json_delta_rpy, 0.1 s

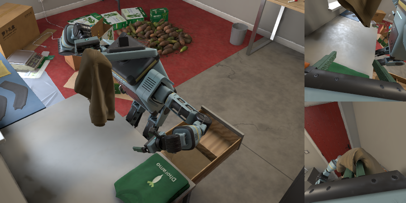R 412 183 855, 31 94 -18, 95 -31 -1, 6. L 359 476 489, 16 -81 -56, -98 -19 -1, 110. Base. Camera 916 1144 1558, -50 -54 -68, -75 66 2

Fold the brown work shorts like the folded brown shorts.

{"right": {"position": {"x": 3.0, "y": 0.2, "z": -6.2}, "grip": 0.05}}
